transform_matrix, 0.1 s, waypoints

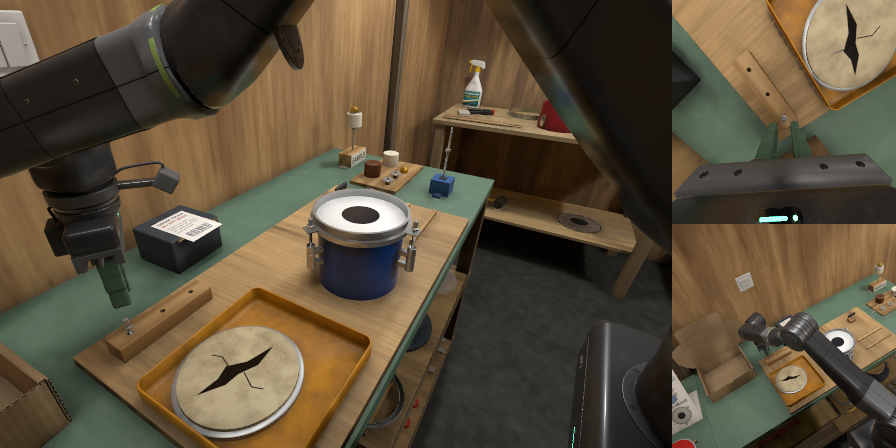R 702 253 918, 0 0 -100, -90 45 0, 18. Base. Camera 269 395 1230, 48 -72 -49, -82 -57 2
matrix: -0.445 -0.895 -0.004 0.702 -0.895 0.445 -0.002 0.253 0.004 0.003 -1.000 0.918; gripper: 0.018
base: 0.000 0.000 0.000

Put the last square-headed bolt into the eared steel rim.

matrix: -0.451 -0.893 0.000 0.705 -0.893 0.451 0.002 0.259 -0.002 0.001 -1.000 0.900
